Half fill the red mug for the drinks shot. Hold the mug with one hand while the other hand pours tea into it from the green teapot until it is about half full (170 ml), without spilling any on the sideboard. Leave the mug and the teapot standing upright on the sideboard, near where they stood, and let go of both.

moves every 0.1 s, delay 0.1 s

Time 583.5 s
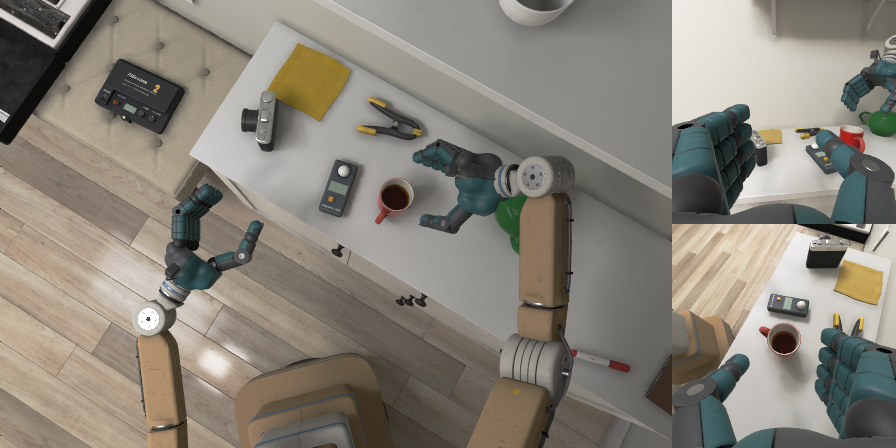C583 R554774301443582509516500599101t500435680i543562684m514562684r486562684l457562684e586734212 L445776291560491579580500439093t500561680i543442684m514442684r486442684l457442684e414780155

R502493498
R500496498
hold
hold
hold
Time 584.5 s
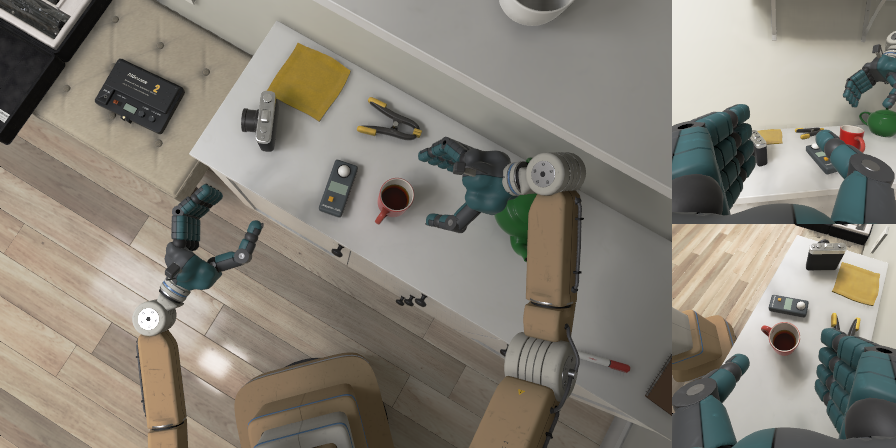C583 R555772301443582509516500599101t500435680i543562684m514562684r486562684l457562684e586733213 L445776291560491579580500440093t500561680i543442684m514442684r486442684l457442684e414780155

hold
hold
hold
hold
hold
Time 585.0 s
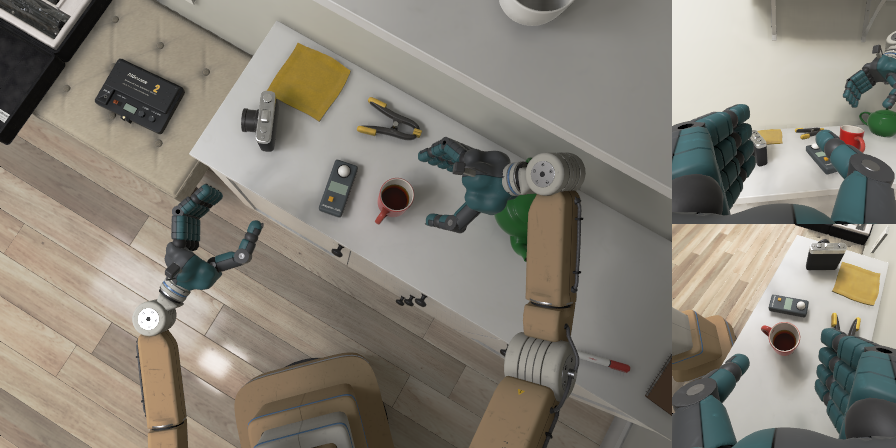C583 R555772301443582509516500599101t500435680i543562684m514562684r486562684l457562684e586733213 L445776291560491579580500440093t500561680i543442684m514442684r486442684l457442684e414780155

hold
hold
hold
hold
hold
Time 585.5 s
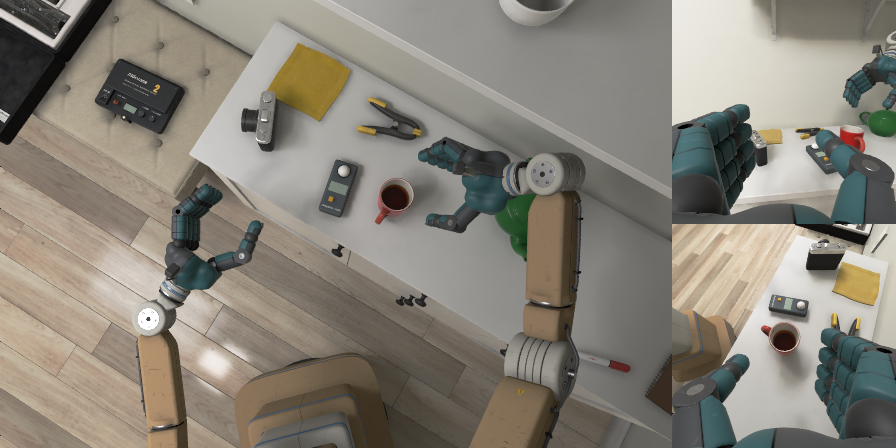C583 R555772301443582509516500599101t500435680i543562684m514562684r486562684l457562684e586733213 L445776291560491579580500440093t500561680i543442684m514442684r486442684l457442684e414780155

hold
hold
hold
hold
hold
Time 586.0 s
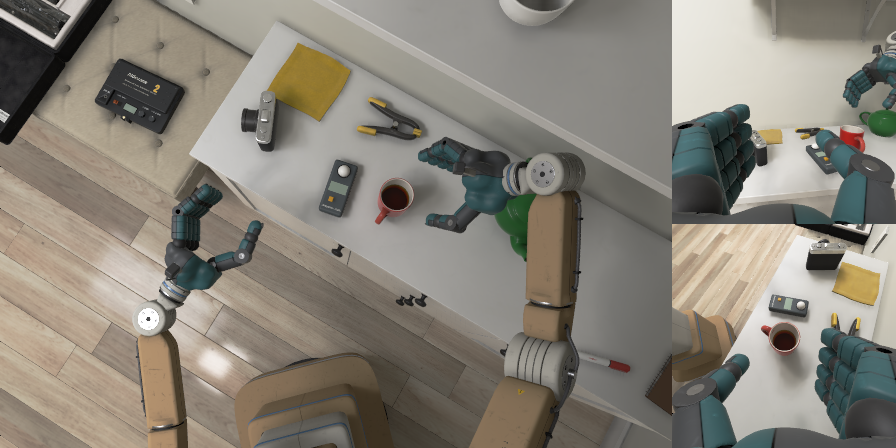C583 R555772301443582509516500599101t500435680i543562684m514562684r486562684l457562684e586733213 L445776291560491579580500440093t500561680i543442684m514442684r486442684l457442684e414780155

done
